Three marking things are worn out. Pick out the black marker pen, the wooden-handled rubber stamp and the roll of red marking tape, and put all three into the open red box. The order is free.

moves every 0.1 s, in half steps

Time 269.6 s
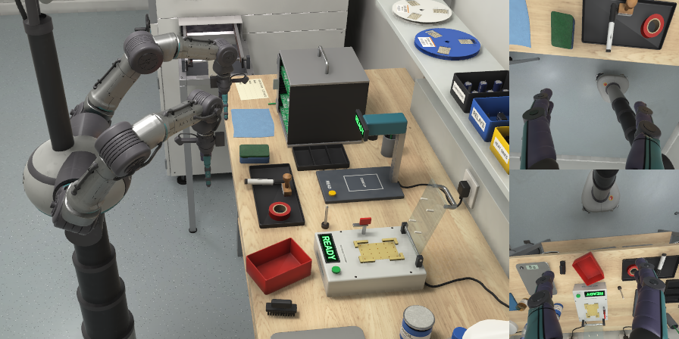C537 R473724550500600500488500599083t500450596i508549597m492549597e435680508 L479738642500600500512500401083t500550596i508451597m492451597e430684618

hold
R500504500 L500504500
R500514500e500516500 L500514500e500516500
R500528500e500532500 L500528500e500532500
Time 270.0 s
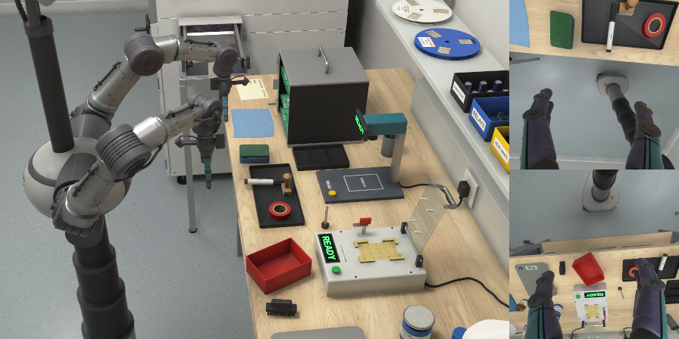C537 R473726550500600500489500599083t500450596i508549597m492549597e435681508 L479741642500600500511500401083t500550596i508451597m492451597e430685618

R498542499e500540500 L498540499e500540500
R498550499e501542498 L498550499e500542500
R499548502e501542498 L499550502e502542501
R499542502e500540500 L499542502e500540500
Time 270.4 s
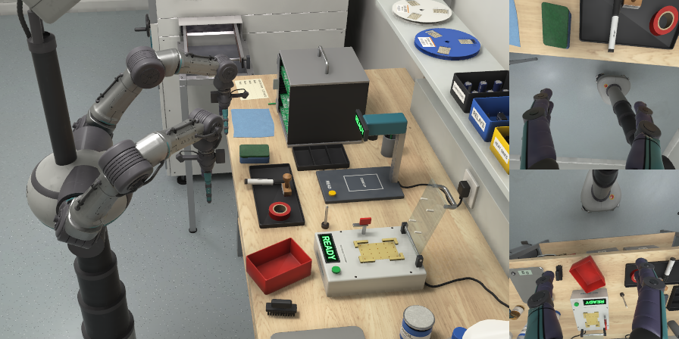C537 R472737550500600500488500599083t500450596i508549597m492549597e436691508 L479751642500600500512500401083t500550596i508451597m492451597e430694618

R500540500e500540500 L500538500e500540500
R500538500e500540500 L500538500e500540500
R500538500e500540500 L500540500e500540500
R500540500e500540500 L500540500e500540500
